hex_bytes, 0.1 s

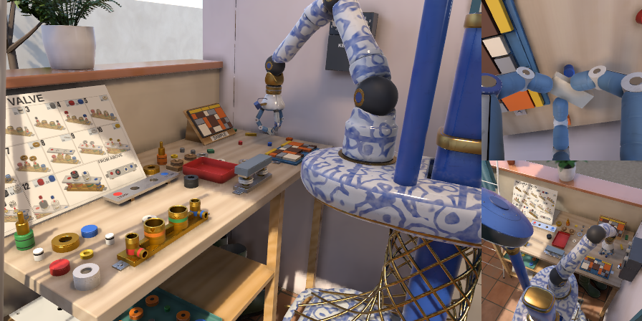R 128 350 1379, 0 100 2, -29 -2 96, 24, tips 0 -19 131, 18 9 133, -18 9 133. Base. Camera 1193, 1 32 95, 100 -3 0

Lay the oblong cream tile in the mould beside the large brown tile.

7106EF7FF8227F3A25EFC800800800800800800800800800800800800
